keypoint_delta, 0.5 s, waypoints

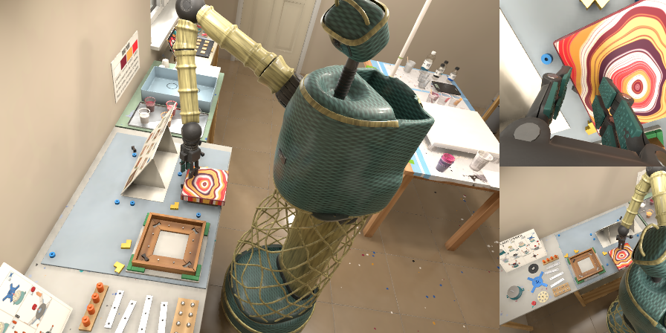R -94 1164 1159, 1 100 -1, 74 -1 -67, 43. Base. Camera 2067, 11 68 72, 99 -16 0

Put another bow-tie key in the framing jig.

R543502691493500501505501501
